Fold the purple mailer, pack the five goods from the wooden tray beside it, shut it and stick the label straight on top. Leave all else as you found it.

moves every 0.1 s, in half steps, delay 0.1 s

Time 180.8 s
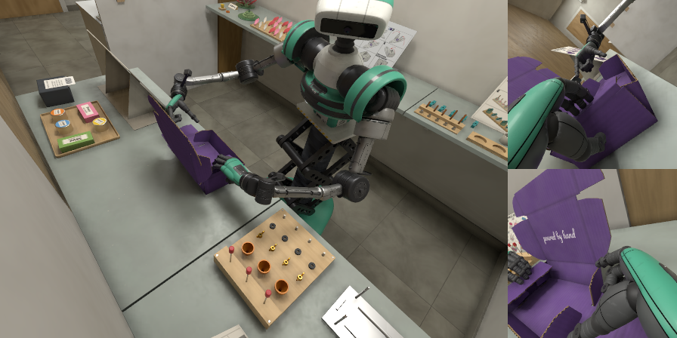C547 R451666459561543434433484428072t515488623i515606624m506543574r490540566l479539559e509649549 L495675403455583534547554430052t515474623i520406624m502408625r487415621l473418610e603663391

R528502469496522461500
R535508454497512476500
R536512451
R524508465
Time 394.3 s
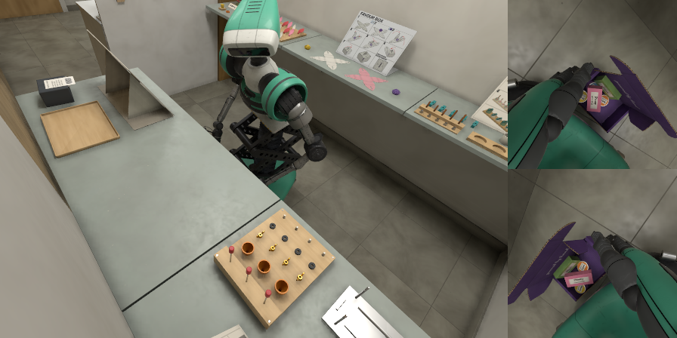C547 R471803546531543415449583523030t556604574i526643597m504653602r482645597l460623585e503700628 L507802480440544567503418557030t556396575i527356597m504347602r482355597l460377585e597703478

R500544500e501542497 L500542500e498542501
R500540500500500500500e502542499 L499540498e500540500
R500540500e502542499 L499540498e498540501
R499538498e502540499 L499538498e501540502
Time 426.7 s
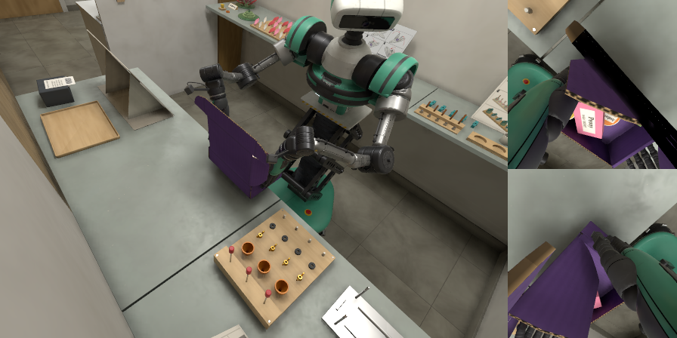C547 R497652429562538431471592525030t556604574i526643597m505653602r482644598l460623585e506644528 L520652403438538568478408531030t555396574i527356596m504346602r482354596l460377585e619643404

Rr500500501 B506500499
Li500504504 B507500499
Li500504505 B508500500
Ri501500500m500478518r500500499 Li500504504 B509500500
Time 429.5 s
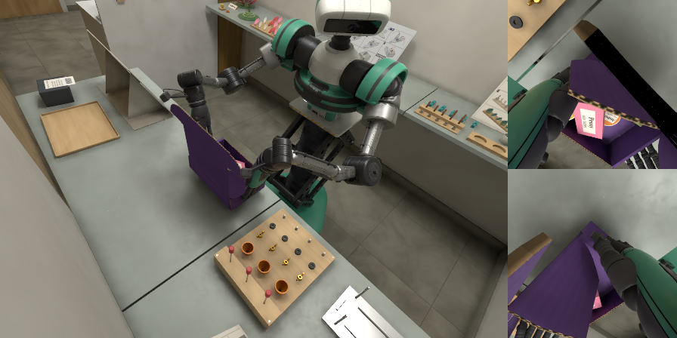C547 R481652416561538431471592525029t556604574i527642599m504653602r482645597l460623585e491645515 L504652390438538569478408531030t555396574i527356597m504347602r482355597l460377585e604643390

Ri500501498r500499500 B509500500
Ri500501498r500499501 Lm501520518 B510500500
Ri500501498 B510500499
Ri500500497 Li500505505 B510500499
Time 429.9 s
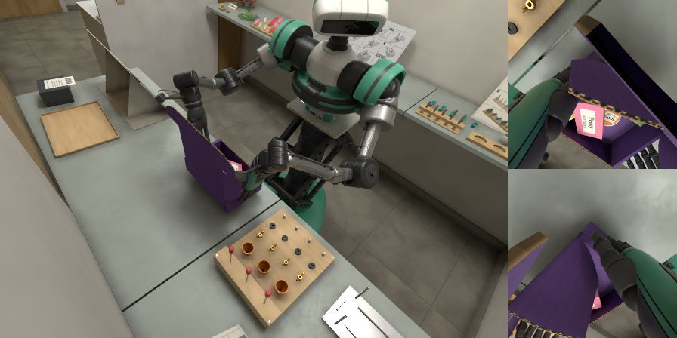C547 R478652413561538431471592525029t556604574i527643598m504653602r483645597l460623585e488645512 L501652387438538569478408531030t555396574i527356597m504346602r482355597l460377585e600643387

B510500500
Ri500498500 B510500500
Ri500502496 B509500499
Ri500501500 B508500499
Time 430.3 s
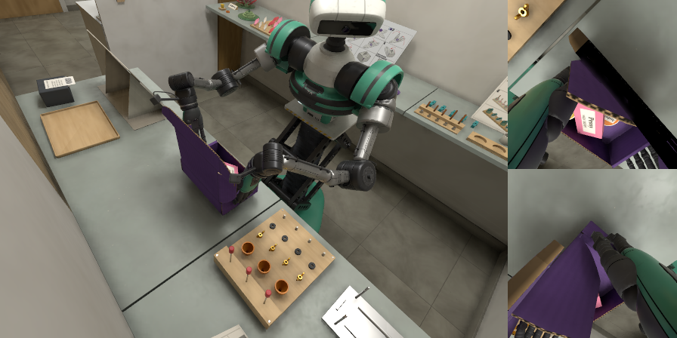C547 R475652411561538431471592525029t556604574i527642596m504654602r483645597l460623585e486645510 L498652385438538569478408531029t555396574i527357597m505347602r482355597l460377585e597643385

Ri500500502 B506500500
Ri500500502 B504500500
Ri500499501r499499501
Lm500520517
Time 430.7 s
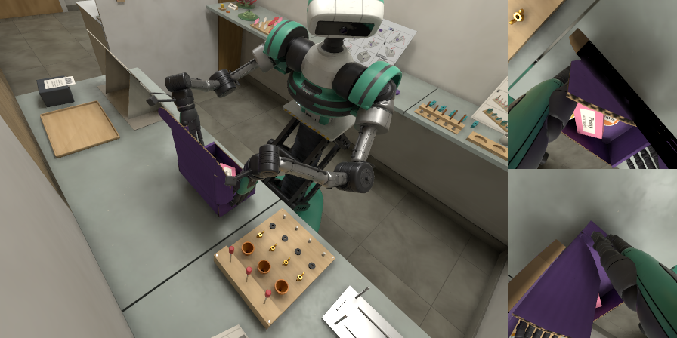C547 R473652409561538431471592525030t556604574i527644596m504654602r483645597l460623585e484645508 L496652383439538569478407531029t555396574i527357597m505347602r482355597l460377585e595643383

Ri500500501
Ri500499502r500499501
Ri500499501
Ri500501499
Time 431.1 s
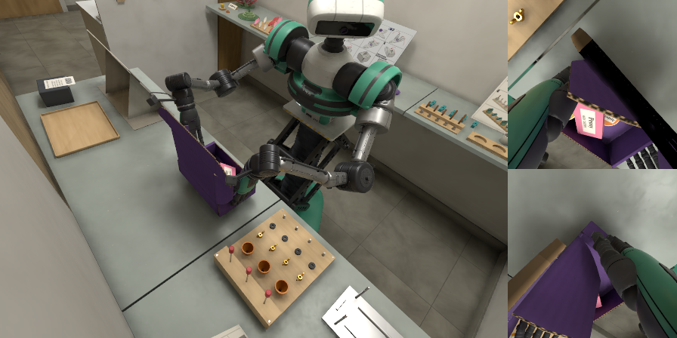C547 R473652409561538431471592525030t556604574i527644597m504654602r482645597l460623585e484644508 L496652383439538569478408531029t555396574i527357597m505347602r482355597l460377585e595643383

Ri501500500m501477519
Ri500499501
hold
Rm502477519
hold
L491494517
R520504498r500499502 L497500523
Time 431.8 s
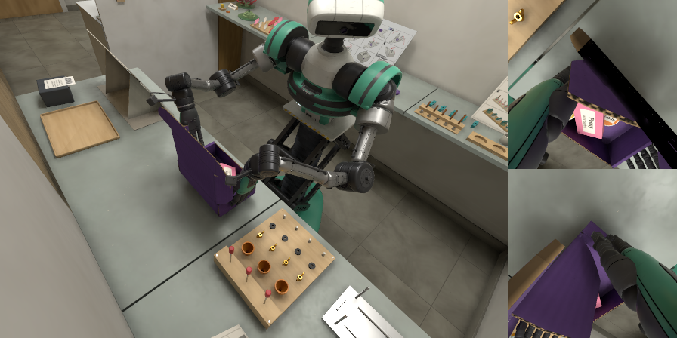C547 R473652409561538431471592525030t556604574i527644596m504653602r482645597l460623585e484644508 L496652383439538569478408531029t555396574i527357597m505347602r482355597l460377585e595643383

R527512507 L505508532
R532516511 L508514537i499504505
R532514511r500499500 L509514539
R525514504r500499501 L504512530m499519516
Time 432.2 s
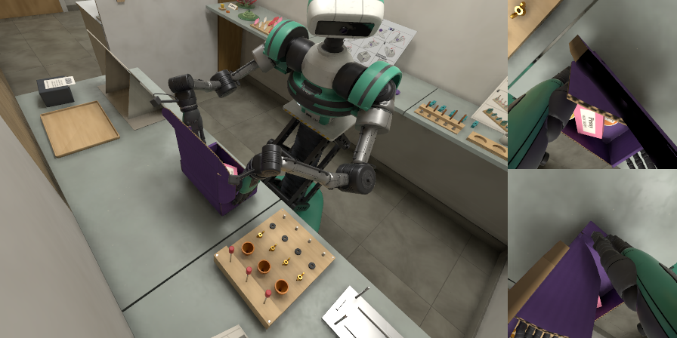C547 R476654412561538431471592525030t556604574i527644597m505653602r482645598l460623585e485647511 L498655386438538569478408531029t555396574i527357597m505347602r482355597l460377585e598645384

R519512496 L496510521
R516510491r500498501 L490508515i500504505
R514508489r500499500 L490508515
R514504489r500499501 Li500505505m500519516
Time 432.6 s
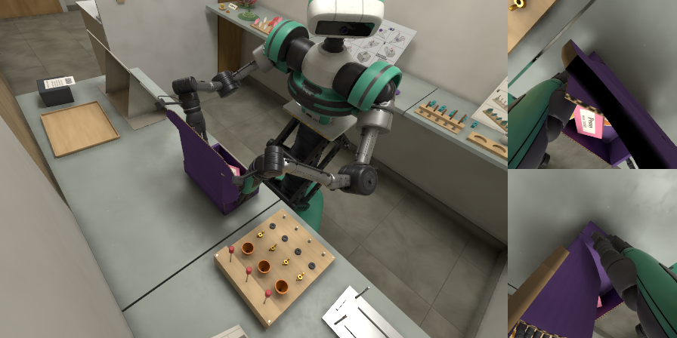C547 R477658414561538430471592525030t556604574i527644597m505653602r482645597l460623585e486649514 L500658388438538569478408531029t555396574i526356597m504347602r482355597l460377585e600647384

Rr500498502 Li500507508
R513498487m500477519 Li500506507m500519516
Li501505505
Rr500499501 L490498515i500507507
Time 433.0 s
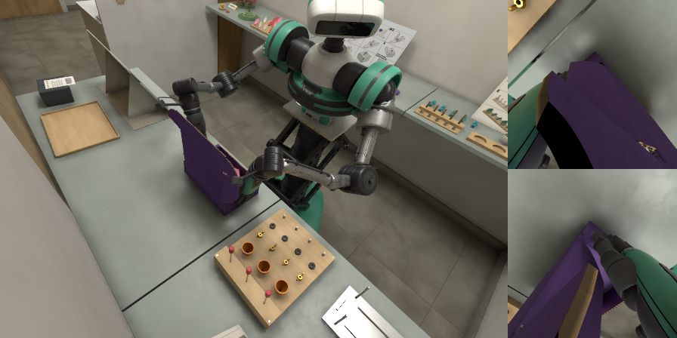C547 R477659414561538430471592525030t556604574i527644597m505653602r482644597l460623585e486649514 L500659388439538569478408532028t555396575i526358599m504348603r482355597l460377585e601648385

R509496495 L496498509i501502502
R502496503 L503498501
R496498509r500499502 L509498495i501500499m500515513
R492496514m500480516r500501500 L513496490i501499498m500513511
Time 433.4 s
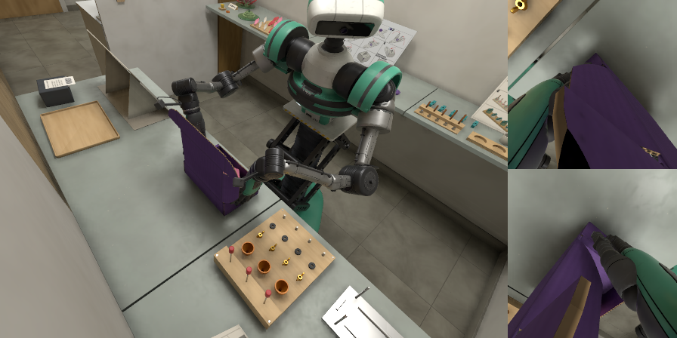C547 R476659415561537430472593525029t556604574i527643597m505651605r482644598l460623585e486649515 L501659387438538569479407531026t555396574i526360601m504351606r482355597l460377585e602648384

R483490526488500491500m500481513r500501499 L525490483511502510500i501498496
R478482541487500489500m500488508 L538480473513502513500i501497495m500511509
R482462552484500493500m500497502 L549460476508500514500i500496494m500505504
R489442555484500500500m500508495 L554442482502500515500m500499499
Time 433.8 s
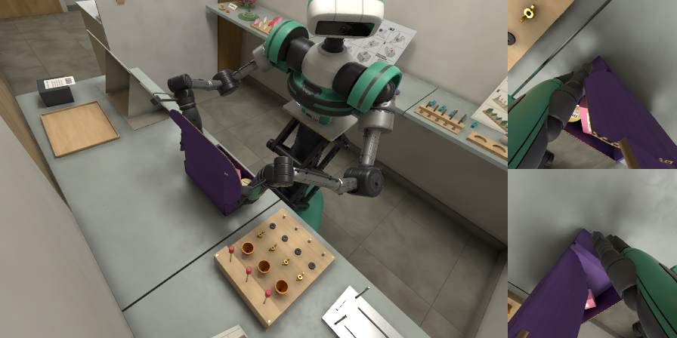C547 R473657421563530429476595519019t556604574i527643597m505633619r482644598l460623585e486650520 L506657383437531572484405527020t555396574i527361602m504360615r482355597l460377585e607649384

R494432557486500504500m500518486 L556432488497500515500m500489490
R497432558487498505500m500517485 L555430491496502514500m500488489
R502428555486498511500m500510491 L554428496493502516500i500497496m500490491
R510424552483498515500m500505495 L553424504488502519500m500495495
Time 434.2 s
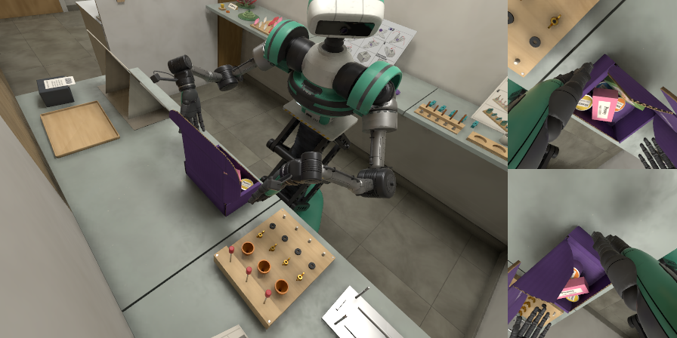C547 R471643432562524426474596509027t556604574i527643597m505648607r482645597l460623585e485649530 L517643380434525571494404528025t556396574i527360601m504353608r482355597l460377585e617647382

R516420551481498518500 L553422511483502522500m500497497
R520418551478498522500 L553420515481500523500
R522418550478500522500 L551418516481500523500
R523422547480500521500 L549422516481502523500
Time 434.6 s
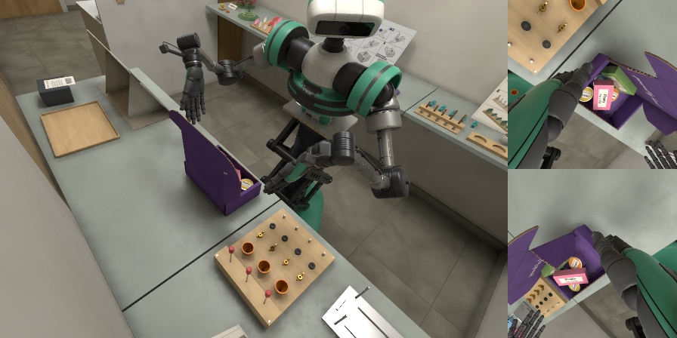C547 R473627443560522423461592496030t556604574i527643597m505653602r482645597l460623585e486647539 L528627382431523568508408539028t556396574i526359601m504347602r482355597l460377585e627645381

R514450531486500515500 L532448511487502517500
R505480513494498506500
R500498500
hold
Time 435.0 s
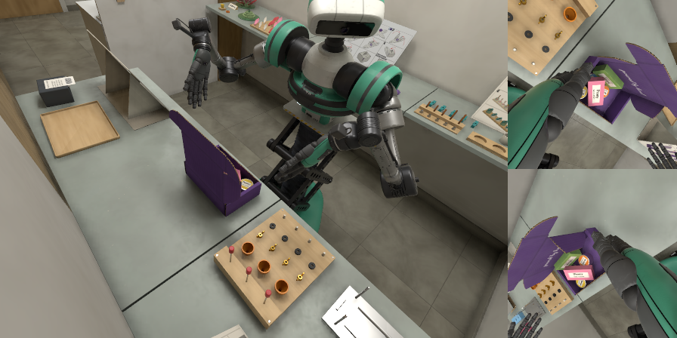C547 R476616450557520420452587487030t556604574i527643597m505653602r482645597l460623585e487647544 L535616384429522566518414548028t556396574i526359601m504347602r482355597l460377585e632644381

R499500498
hold
L503498501
L501498502
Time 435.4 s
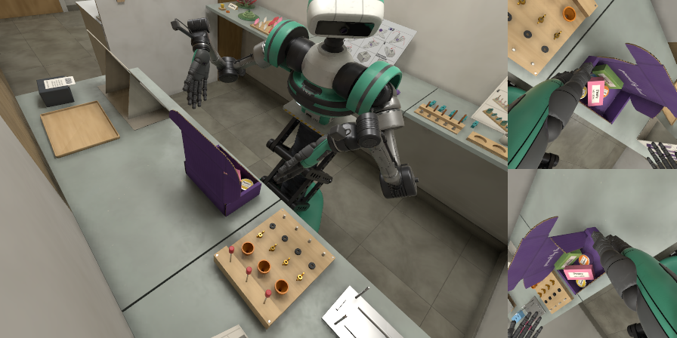C547 R476616450558520421452587487030t556604574i527643597m505653602r482645597l460623585e487646543 L535616384429522567518414547028t556396574i526359601m504347602r482355597l460377585e632644381

hold
hold
hold
Lt502501501i500498498
Lt517517510i499505506m500505506r500502502
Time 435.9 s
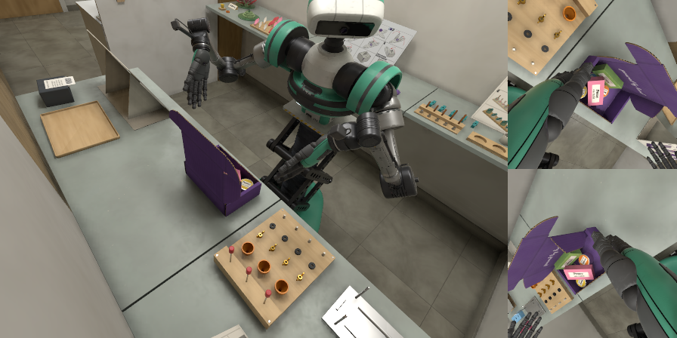C547 R476616450558520421452587487030t556604574i527643597m505653602r482645597l460623585e487647543 L535616384429522567518414547028t556396574i526359601m504347602r482355597l460377585e632644381

Lt522545528i497518515m500519515r502510509l502503503
Lt503573542i495528520m500529519r503521517l505505506
Lt461588540i496527516m500537515r504524517l508512512
Lt441574522i498517509m500528508r503526514l509513512
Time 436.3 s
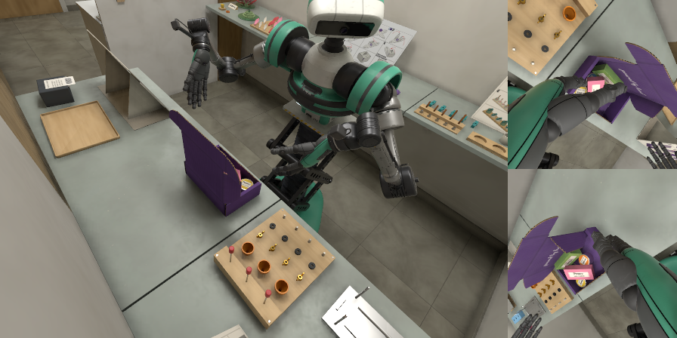C547 R476616449558520421452587487030t556604574i527643597m505653602r482645597l460623585e487647543 L535616384429522567518414547061t573452611i522381618m504371620r485370611l464381590e632644381

Li499508504l506509508
Lt477520497r501510504l503503503
Lt492507498l502504503
Rt502499501i500499502
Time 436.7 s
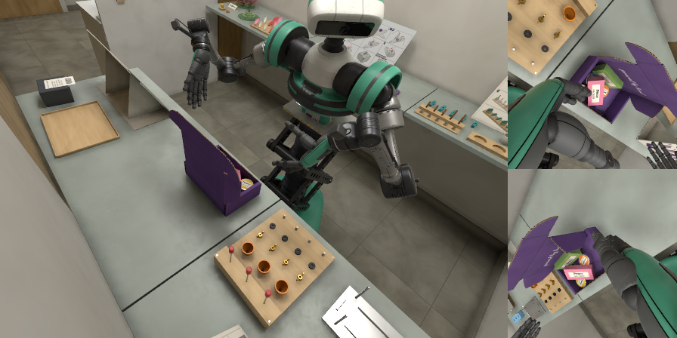C547 R476616450558520421452587487030t556604574i527643597m505653602r482645597l460623585e487647543 L535616384429522567518414547096t518511624i521394624m504393625r487392621l471392600e632644381

Rt517484510i498492509m499495505r500499502 Lr500501500l501503502
Rt522456528i496479519m499481515r502490510l502498503 Lt499500500
Rt502427543i495471522m499467519r504477518l505492510
Rt461411540i496472517m500465515r504472518l509486514
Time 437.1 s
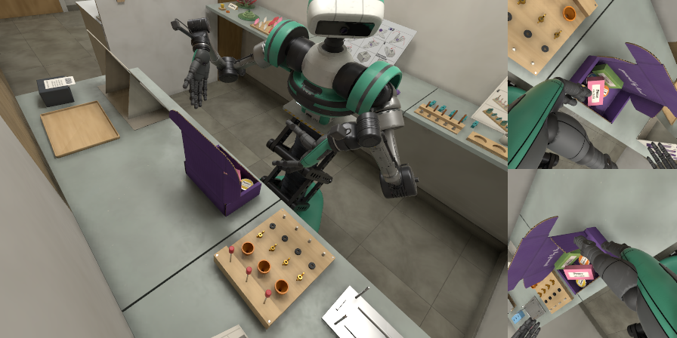C547 R476616450558520421452587487044t576576593i524629611m504640613r483638604l461622587e487647543 L535616384429522567518414547096t515512623i521394624m504393625r488393622l472395602e632644381

Rt441426522i498482509m500476508l509485513
Rm500486503r502484507
Rt477481497l503495504
Rt492493498
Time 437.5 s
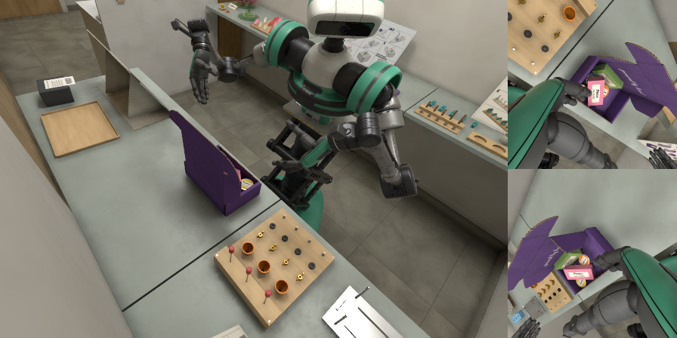C547 R476616450558520421452587487096t520492625i521606624m504608625r487611620l471606601e487646543 L535616384429522567518414547096t515512623i521394624m504393625r488393622l472395602e632644381

hold
hold
Rt499504501i500492501m500495500r500496500l500497502 L497504502483514491500t500497501i500504501m500505500r500504500l500503502
Rt500509501i500487501m500490500r500490500l500493504 L491510505468530484500t500491501i500510501m500510500r500509500l500507504
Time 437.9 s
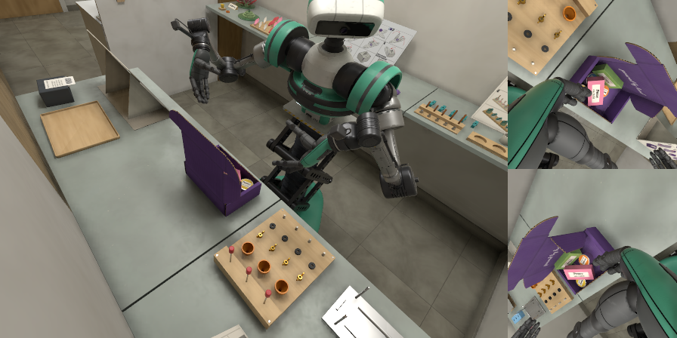C547 R476616450558520421452587487096t515488623i521603625m504606625r488606622l472602604e487647543 L535617385432526568518415550096t515511623i521395624m504394625r488394622l472396603e631643380

Rt500513501i500486500m500487500r500488500l500490505 L490514506461536481500t500488501i500512501m500513500r500512500l501509504e480446466
Rt500512501i500488500m500487500r500489500l501490504 L489516509461536481500t500488500i500512500m500513500r500512500l501509504e487436466
Ri500494500m500487500r500488500l501491503 L489516509461536481500t500496500i500502500m500502500r500507500e486432469
Ri500495500m500495500r500495500l500496501 L490514511461536481500t500483500i500509500m500505500r500505500l500504502e479438475
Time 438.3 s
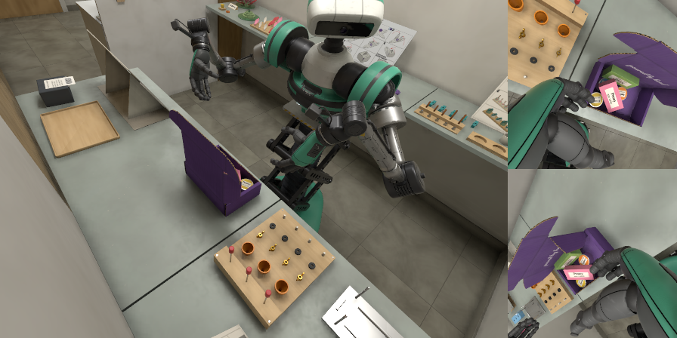C547 R476616449558520421452587487072t515503627i521588625m504591625r488593622l472591609e486647543 L533621386453551572522427565075t515498624i521409625m504409625r488408622l473406607e628634375

Rt500502498m500496500r500495500l500497500 L490514511461536481500t500498500i500501500m500501500e473444479
Rt500497499m500499500r500497500 L490514511461536481500t500485499i500508500m500506500e471446482
Rt500507500i500494500m500495500 L490518511461534481500t500505500i500499500m500502500e469450486
Rt500502500i500500501m500499500 L488516512459534482500e468450489
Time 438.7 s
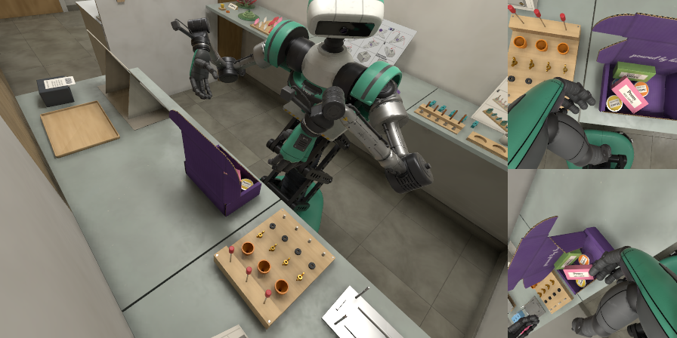C547 R476616449558520421452587487067t515503624i521584625m504586625r488586622l473587609e487647543 L532625388480575563531444576059t515487624i521414625m504412625r488411622l472409609e623622370

Rt500504500i500501500 L489518513459536482500e467452491
Rt500508500i500498500m500498500 L489516516461536481500e466452494
Rt501520498i500490499m500495499 L489516516462536483500e464452498
Rt500502500i500499500m500499500 L489518516460536484500e471454498
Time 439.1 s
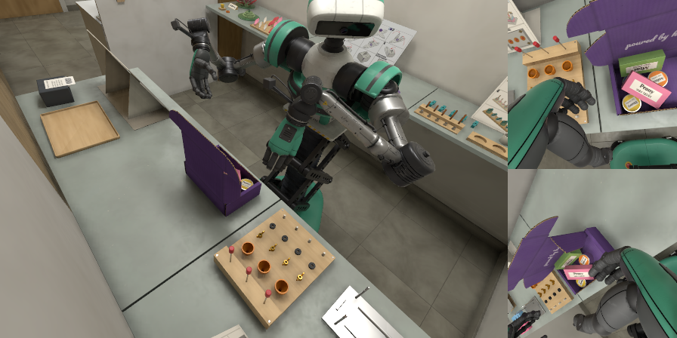C547 R476616449558520421452587487055t515512625i521582625m504583625r488585622l473587609e486646543 L531629390506591541545461580068t515495625i521412625m505412625r488411622l473409609e616611368

Rt500494500i500505500m500503500 L486522520462538490500e470472501
L481522523463542496500e472490503
Rt500495500 L475524529466544506500e480502502
L472526531469544514500
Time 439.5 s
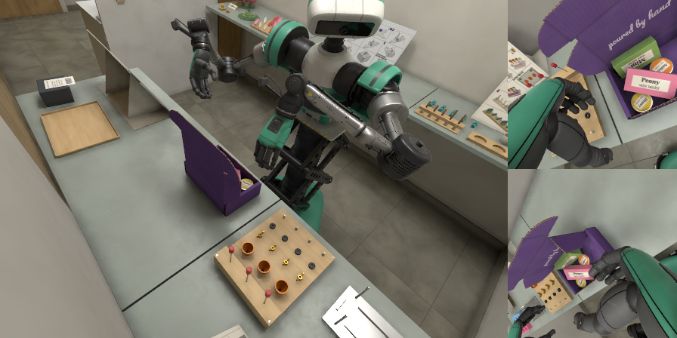C547 R476616450558520421452587487059t515510624i521584625m504584625r488585622l473587609e487646543 L527635393518598507569482570068t515495625i521412625m505412625r488411622l473409609e608605369

L471528533472544516500
L469526534473546518500
L468526533474546520500
L470528532475546521500
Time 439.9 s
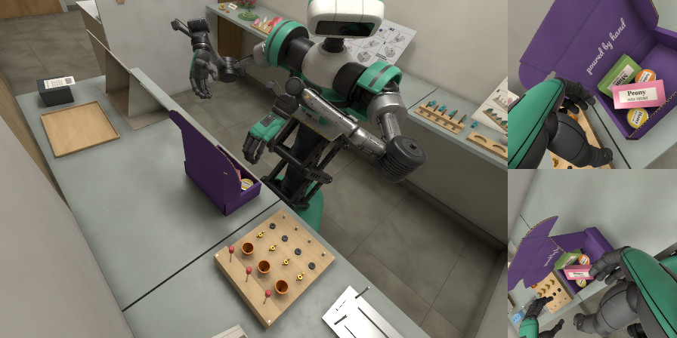C547 R476616450558520421452587487060t515510624i521584625m504584625r488585622l473587609e487647543 L521640399507599485587501549068t515495625i521412625m505412625r488411622l473409609e608607369

L470528532475546521500
L471530529475546521500
L468540521477542520500
L467550515480538517500
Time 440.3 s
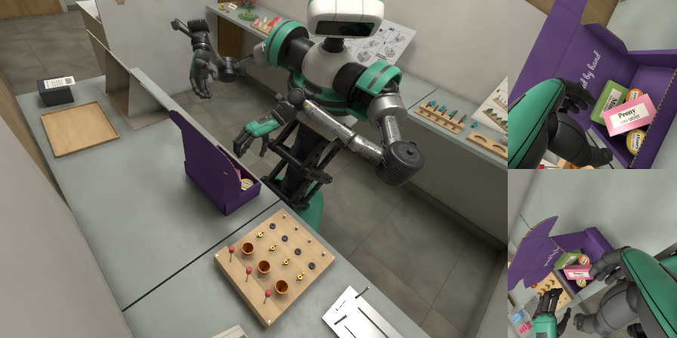C547 R476616450558520421452587487060t515510624i521584625m504585625r488585622l473587609e487647543 L513646404485594468597521515068t515495625i521412625m505412625r488411622l473409609e610612369

L470564497487524510500
L476570479496510505500
L486548480
L497518490501500502500
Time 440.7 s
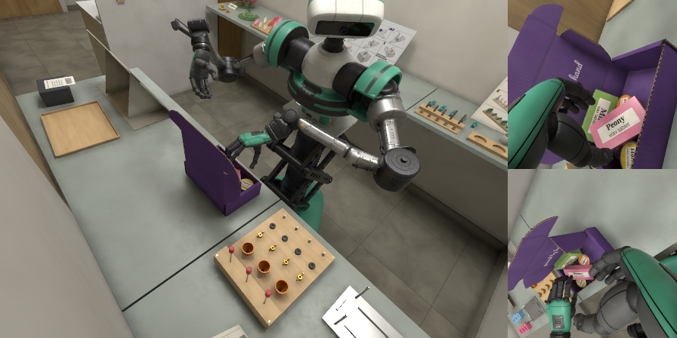C547 R476616450558520421452587487060t515510624i521584625m504585625r488585622l473587609e487647543 L507659403475590464596527499068t515495625i521412625m505412625r488411622l473409609e612619370

hold
L500500500
L497502499
L492518491
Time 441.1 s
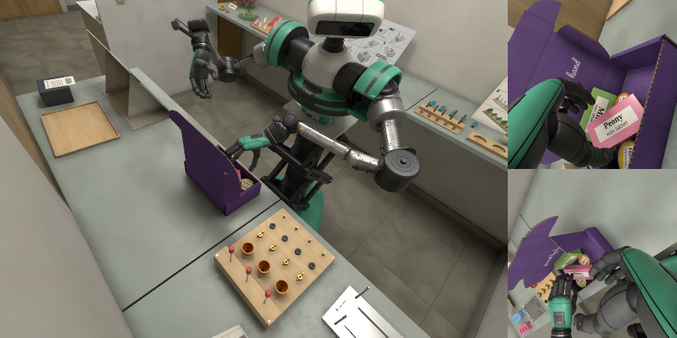C547 R476616450558520421452587487060t515510624i521584625m504585625r488585622l473587609e487646543 L507660402474590464596527499068t515495625i521412625m505412625r488411622l473409609e613620370

L486536485
L484546481
L484544481
L487538482
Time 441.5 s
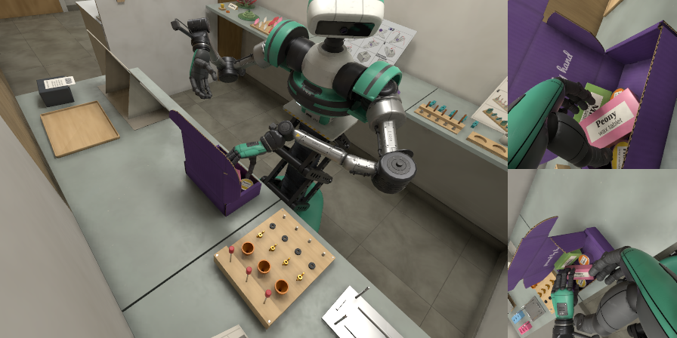C547 R476616449558520421452587487060t515510624i521584625m504585625r488585622l473587609e487647543 L504667399474590464596527499068t515495625i521412625m505412625r488411622l473409609e612623371

L490530487
L496518493
L499506498
hold
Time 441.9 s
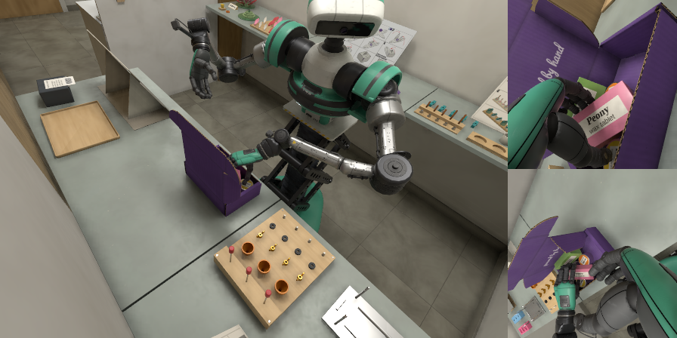C547 R476616450558520421452587487060t515510624i521584625m504585625r488585622l473587609e487646543 L502672397474590464596527499068t514495625i521412625m505412625r488411622l473409609e612625371

hold
Lt501499500i500502500m499503500r500503500l500503501
Lt501493500i500508500m499508500r500508500l500508501
Lt501489500i500512500m500512500r500512500l500511500
Lt501489500i500512500m500512500r500512500l500509499
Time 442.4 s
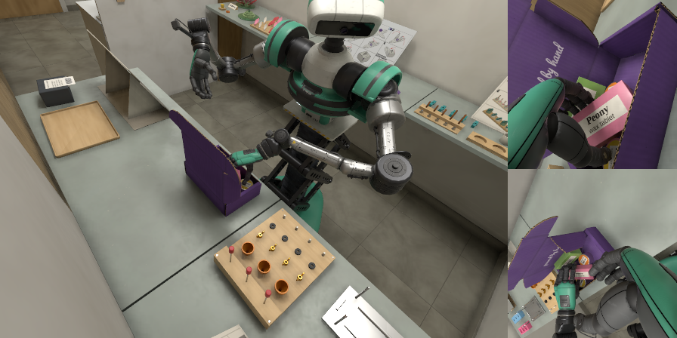C547 R476616450558520421452587487060t515510624i521584625m504585625r488585622l473587609e487647543 L502672397475590464596527499060t514491625i521416626m504417625r488417622l473416610e612625371

Lt500495500i500498500m500498500r500499500l500507499
Lt501487498i500505499m500502499r500501500l500501500
Lt502472495i500513498m501506498r500503499
Lt503463490i500522496m501512497r500506499l500498500
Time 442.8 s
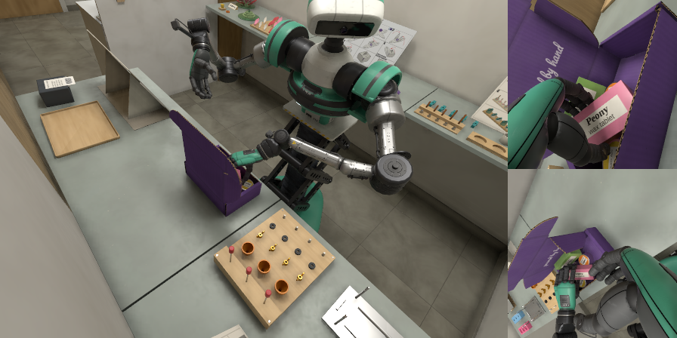C547 R476616450558520421452587487060t515510624i521584625m504585625r488585622l473587609e487647543 L502672397474590464596527499054t515487624i521418625m504418625r487419622l473423609e612625371

hold
Lt502462490i499524496m500515498l500502500
hold
Lm500514497
Lt502462489r501506499
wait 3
L506484506
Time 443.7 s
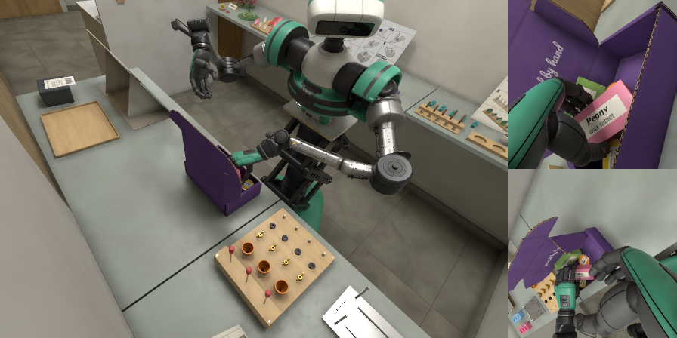C547 R476616450558520421452587487060t515510624i521584625m504585625r488585622l473587609e487647543 L502672397474590464596527499052t515486624i520419625m503419625r488420621l473424609e612625371

L511464514e501482495
L517444518e505472492
L525434518l500502500e509470492
L532428516e518468492
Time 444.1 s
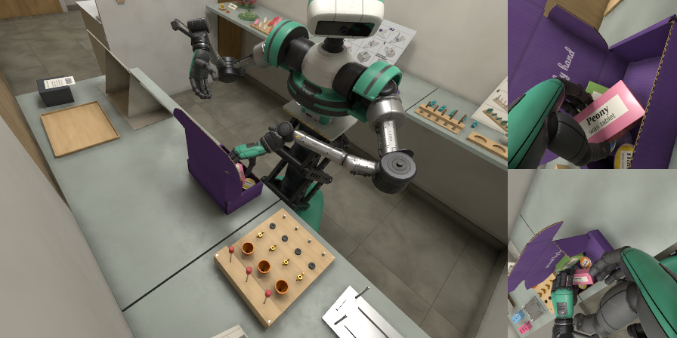C547 R476616449558520421452587487060t515510624i521584625m504585625r488585622l473587609e487646543 L506662400474590464596528499052t516486625i520419625m503420625r488420621l473424609e613621370

L540428509502502496500
L556442488508506493500
L571460467510512489500
L582480450512516486500
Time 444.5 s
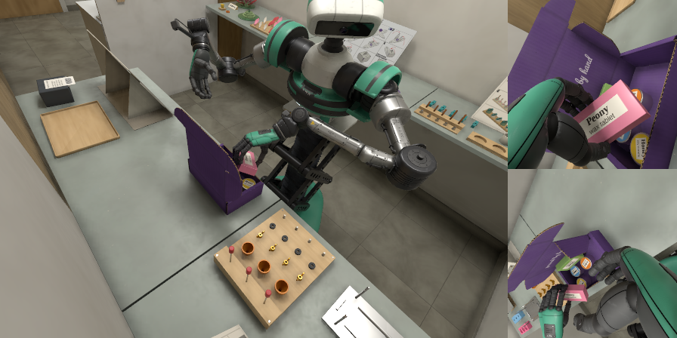C547 R476616450558520421452587487060t515510624i521584625m504585625r488585622l473587609e486647543 L517651398476592469597524496052t516486625i520419625m503420625r488420621l472425609e626613369

L586490440514518485500
L585496439514518485500t500461489l501500500
L585496439514518485500
L583498440516518484500
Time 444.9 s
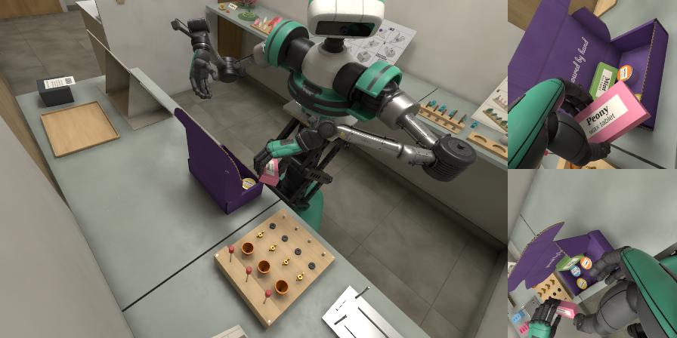C547 R476616449558520421452587487060t515510624i521584625m504585625r488585622l473587609e487647543 L533650388482596479598515486052t516486625i520419625m503420625r488420621l473425609e644608373

L578496443515516486500
L550498463511510491500m501513497l499501500
hold
L502500496
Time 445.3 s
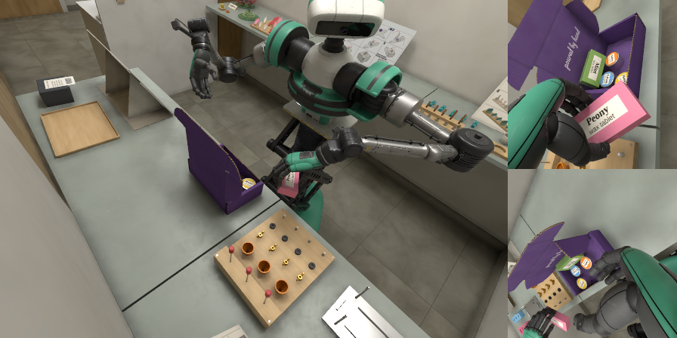C547 R476616449558520421452587487060t515510624i521584625m504585625r488585622l473587609e487647543 L546650380488599489597509478052t515486625i520419625m504420625r488420621l473425609e658605380

hold
R502502496502500503500
R518520475518496515500
R534540452534492531500e460450479 L500498500
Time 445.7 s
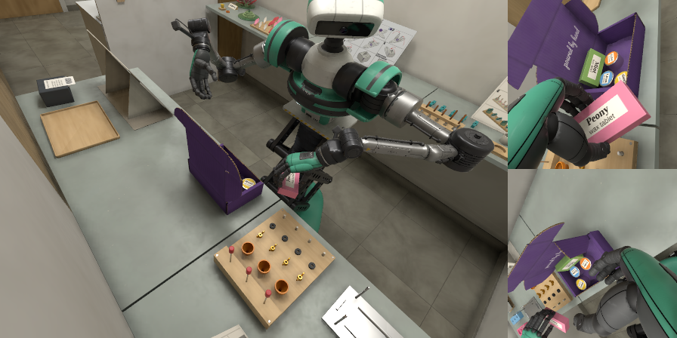C547 R476617449557523421451586489060t515510624i521584625m504585625r488585622l473587609e486646543 L546650379488599489597509478052t515486625i520419625m504420625r488420621l472425609e658605380

R541550439543490537500e451434464
R541552436544490539500e452430447 Lt500461489l501499500
R542554438544492539500e457430428
R544556437544492539500e465432409
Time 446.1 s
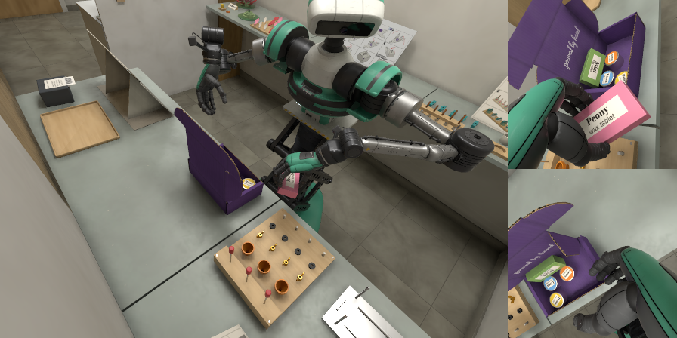C547 R485629437552559438429570508060t515510624i521584625m504585625r488585622l473587609e477634536 L546649379488599489597509478052t515486625i520419626m504420625r488420621l473425609e658605380

R546556436544490539500e475432394 Li500522496l500502500
R545558434543490537500e487432387
R533568434536494530500e499438396
R521576437528500523500e508448412 Ll499500500
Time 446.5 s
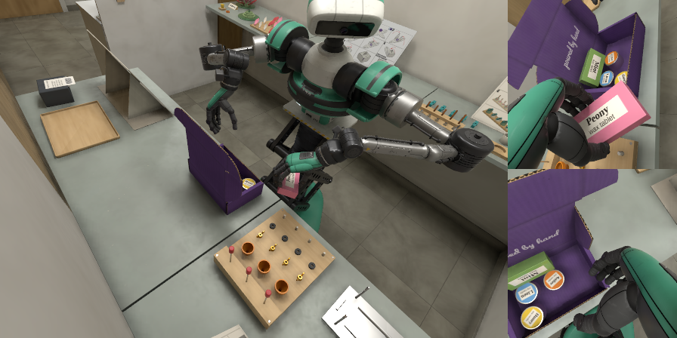C547 R494644423533589467411541522060t515510624i521584625m504585625r488585622l473587609e472617509 L546650379489599489597509478052t515486625i521419626m504420625r488420621l473425609e658605380

R503580445514506512500e509462441
R490580452505508504500e510492462
R481582456499510498500e512520470
R482576457496510498500e514530473 Ll501499500
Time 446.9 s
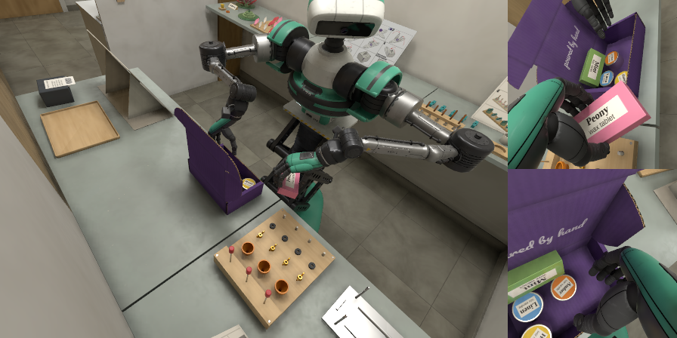C547 R493659413526593472410533528060t515510624i521584625m504585625r488585622l473587609e474612500 L546650379488599489597509478052t514486625i521419626m504420625r488420621l472425609e658605380

R489548474
R499520491
Ll500501500
hold
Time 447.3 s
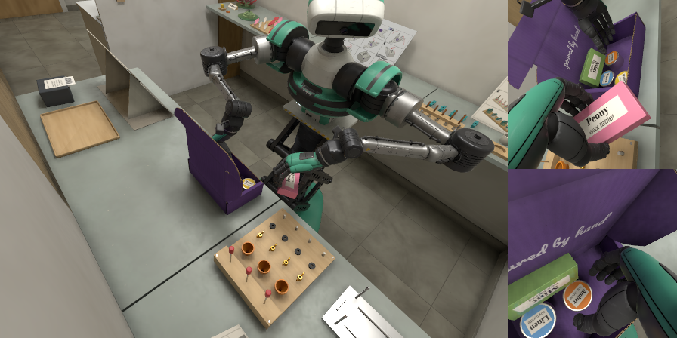C547 R491667408525592470411534531060t515510624i521584625m504585625r488585622l473587609e476617496 L546650379488599489597509478052t514486625i521419626m504419625r488420621l473425609e658605380

hold
hold
R499518498500502500500
R501534497
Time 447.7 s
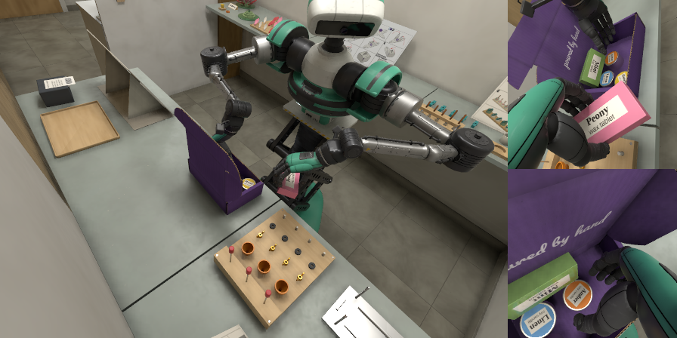C547 R491668408525592470411534531060t515510624i521584625m504585625r488585622l473587609e476617497 L546650379488599489597509478052t514486625i521419626m504420625r488420621l473425609e658605380

R502544496
R502540496500498500500
R510526497500492500500
R519508496501488502500
